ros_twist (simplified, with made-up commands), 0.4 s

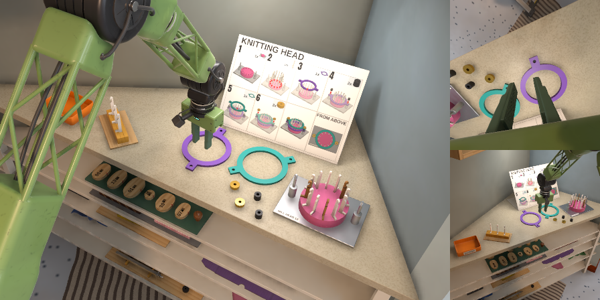R 834 170 110, 1 0 -100, -10 100 0, 32. Camera 143 -464 1004, 56 45 -70, 66 -75 5

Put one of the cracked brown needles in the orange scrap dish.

twist: {linear: {x: 0.076, y: -0.231, z: 0.024}, angular: {x: 0.01, y: -0.01, z: -0.90}}
gripper: {position: 0.014}
